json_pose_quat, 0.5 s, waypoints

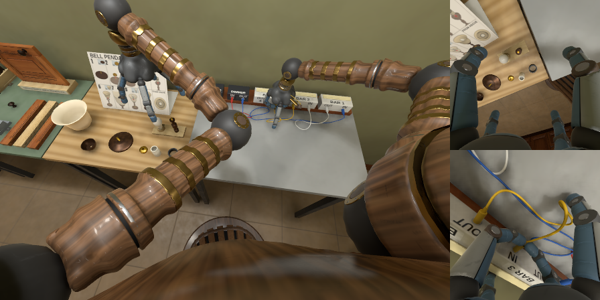R 716 -407 39, 16 -5 -99, 32 95 0, 1, tips 0 -11 163, 116 0 177, 2 10 163, -121 0 175. L 657 165 287, 0 0 -100, 0 -100 0, 195, tips 0 110 179, 110 0 179, 0 -110 179, -110 0 179. Base. Camera 100 -16 800, 47 -8 -88, -18 -98 0
{"right": {"position": [0.716, -0.407, 0.039], "rotation": [0.084, 0.161, 0.983, -0.013], "gripper": 0.001, "thumb": [0.000, -0.011, 0.163], "index": [0.116, 0.000, 0.177], "middle": [0.002, 0.010, 0.163], "ring": [-0.121, 0.000, 0.175]}, "left": {"position": [0.657, 0.165, 0.287], "rotation": [0.001, -1.000, 0.000, 0.001], "gripper": 0.195, "thumb": [0.000, 0.110, 0.179], "index": [0.110, 0.000, 0.179], "middle": [0.000, -0.110, 0.179], "ring": [-0.110, 0.000, 0.179]}, "base": [0.000, 0.000, 0.000]}

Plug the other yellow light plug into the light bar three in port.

{"right": {"position": [0.712, -0.404, 0.040], "rotation": [0.082, 0.158, 0.984, -0.012], "gripper": 0.000, "thumb": [0.000, -0.005, 0.159], "middle": [0.000, 0.004, 0.158], "ring": [-0.116, 0.000, 0.177]}}
